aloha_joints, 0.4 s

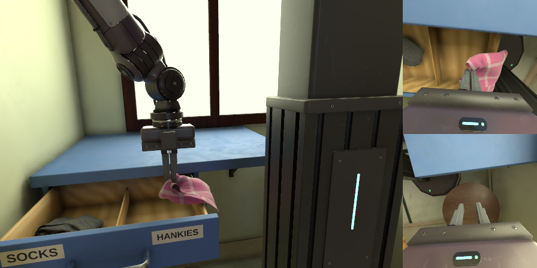R joints 30 59 -66 97 -55 -19 22, 363 -245 851, 1 21 -98, 100 -2 1, 29. L joints -39 46 -37 101 -9 -45 63, 73 240 736, -5 0 -100, 2 -100 0, 2. Torso joints 896. Base. Camera -420 251 941, 96 -16 -21, -17 -98 -3
[-0.682, 0.797, -0.642, 1.765, -0.158, -0.792, 1.103, 0.02, 0.517, 1.029, -1.157, 1.691, -0.958, -0.338, 0.383, 0.26, 0.896, 0.000, 0.000, 0.000]

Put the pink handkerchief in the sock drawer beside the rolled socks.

[-0.650, 0.788, -0.618, 1.625, -0.193, -0.677, 1.090, 0.00, 0.517, 1.029, -1.157, 1.691, -0.958, -0.338, 0.383, 0.26, 0.896, 0.000, 0.000, 0.000]
